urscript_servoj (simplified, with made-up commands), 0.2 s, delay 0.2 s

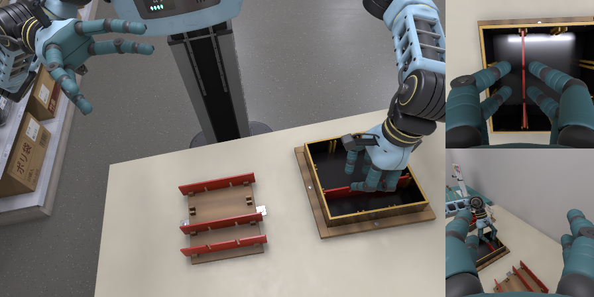R joints 39 50 -22 137 65 -44 104, 463 -51 422, 60 80 -7, 80 -60 2, 112, tips 19 -66 131, 19 66 131, -19 66 131, -19 -66 131. L joints 51 56 -46 82 -97 89 -162, 523 328 97, 3 -28 -96, -100 -2 -3, 21, tips 19 18 131, 19 -19 131, -19 -19 131, -19 18 131. Torso joints 713. Camera 819 136 687, -57 -12 -81, 6 98 -18
right: servoj([0.6799, 0.8722, -0.3823, 2.3949, 1.1354, -0.7606, 1.8175])
right: rq_move(0)
right: set_thumb([0.019, -0.066, 0.131])
right: set_index([0.019, 0.066, 0.131])
right: set_middle([-0.019, 0.066, 0.131])
right: set_ring([-0.019, -0.066, 0.131])
left: servoj([0.8859, 0.9698, -0.8067, 1.4236, -1.6945, 1.5599, -2.8297])
left: rq_move(208)
left: set_thumb([0.019, 0.018, 0.131])
left: set_index([0.019, -0.019, 0.131])
left: set_middle([-0.019, -0.019, 0.131])
left: set_ring([-0.019, 0.018, 0.131])
set_torso([0.713])

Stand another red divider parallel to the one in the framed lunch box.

right: servoj([0.6797, 0.8729, -0.3815, 2.3961, 1.1358, -0.7607, 1.8182])
left: servoj([0.9877, 0.7206, -0.8748, 1.3801, -1.7845, 1.5781, -2.6281])
left: set_index([0.019, -0.018, 0.131])
